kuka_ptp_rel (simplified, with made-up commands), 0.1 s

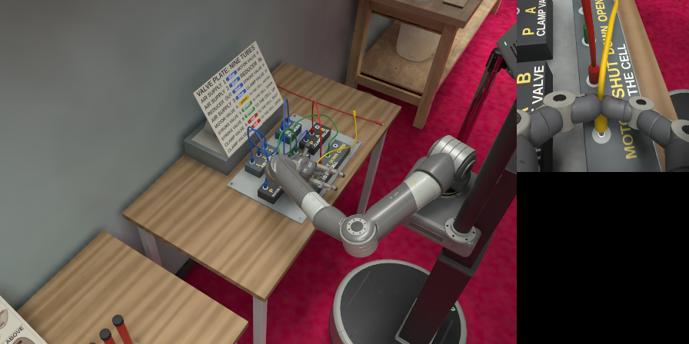R joints -78 103 -80 101 26 85 151, 515 10 933, -10 -80 -59, -99 13 -1, 0, tips 0 -13 160, 30 115 165, 0 7 162, -30 113 166. Torso joints 860. Base. Camera -71 1207 2344, 39 -55 -74, -81 -59 0

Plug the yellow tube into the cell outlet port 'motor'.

PTP_REL {A1 -0.10, A2 -0.05, A3 -0.08, A4 -0.22, A5 -0.24, A6 0.35, A7 0.07}
GRIP(0.5)
